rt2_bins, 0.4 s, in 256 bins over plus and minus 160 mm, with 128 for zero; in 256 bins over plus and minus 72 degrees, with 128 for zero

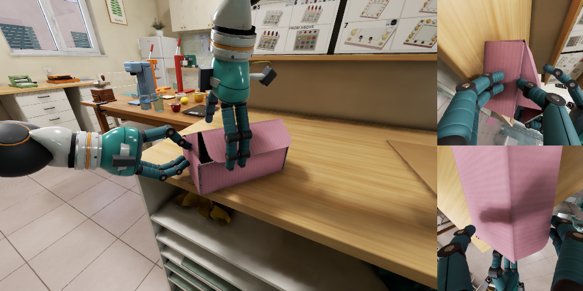R 489 -92 932, 27 3 -96, -95 -16 -28, 125, tips 0 -69 146, 12 73 145, -12 73 145. L 514 -13 885, 34 -87 -35, 13 -32 94, 21, tips 0 19 146, 12 -18 147, -12 -18 147. Base. Head -13 28. Camera 196 -21 1069, 86 -20 -47, -23 -97 0

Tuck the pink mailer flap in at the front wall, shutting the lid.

0 155 133 130 128 128 128 48 128 128 128 128 125 128 128 126 128 128 128 128 128 128 128 244 128 128 128 128 128 128 128 128 128 128 128 128 128 128
